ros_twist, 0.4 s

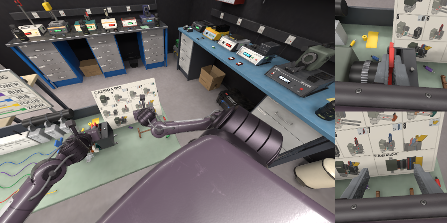R 520 -267 208, 70 -32 -64, -43 -90 -3, 76. L 596 2 228, 75 -33 -57, -43 -90 -4, 7. Base. Camera 108 -56 744, 43 -45 -78, -72 -69 0

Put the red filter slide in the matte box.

right_twist: {linear: {x: 0.000, y: 0.000, z: 0.000}, angular: {x: 0.00, y: 0.00, z: 0.00}}
right_gripper: {position: 0.076}
left_twist: {linear: {x: 0.000, y: 0.002, z: -0.049}, angular: {x: 0.00, y: 0.00, z: 0.00}}
left_gripper: {position: 0.000}
cmd_vel: {linear: {x: 0.000, y: 0.000}, angular: {z: 0.000}}
